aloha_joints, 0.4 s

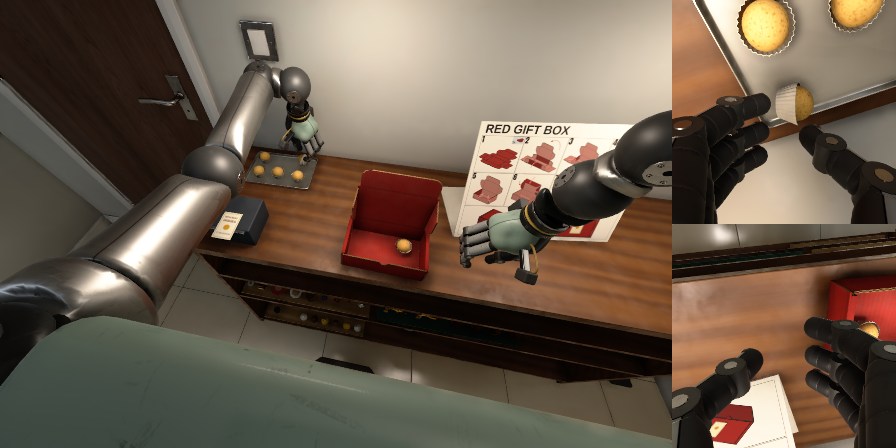R joints 111 61 -107 131 -75 6 72, 426 -236 134, 9 13 -99, 1 99 14, 31, tips 0 -25 145, 23 24 147, 0 24 147, -23 24 147. L joints 66 9 -9 36 -81 -81 -33, 751 236 80, 22 6 -97, 37 92 14, 22, tips 0 21 145, 23 -19 147, 0 -19 146, -23 -19 146. Torso joints 740. Base. Head 11 55. Camera 127 13 606, 56 11 -82, 19 -98 0
[1.152, 0.151, -0.151, 0.636, -1.422, -1.415, -0.582, 0.17, 0.000, 0.021, 0.145, 0.023, -0.019, 0.147, 0.000, -0.019, 0.146, -0.023, -0.019, 0.146, 1.935, 1.059, -1.873, 2.295, -1.310, 0.103, 1.250, 0.25, 0.000, -0.025, 0.145, 0.023, 0.024, 0.147, 0.000, 0.024, 0.147, -0.023, 0.024, 0.147, 0.740, 0.000, 0.000, 0.000, 0.191, 0.959]

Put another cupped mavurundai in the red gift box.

[1.169, 0.198, 0.059, 0.569, -1.303, -1.541, -0.871, 0.33, 0.000, 0.032, 0.145, 0.023, -0.030, 0.147, 0.000, -0.030, 0.146, -0.023, -0.030, 0.146, 1.933, 1.059, -1.874, 2.294, -1.308, 0.100, 1.250, 0.25, 0.000, -0.025, 0.145, 0.023, 0.024, 0.146, 0.000, 0.024, 0.147, -0.023, 0.024, 0.147, 0.741, 0.000, 0.000, 0.000, 0.189, 0.957]
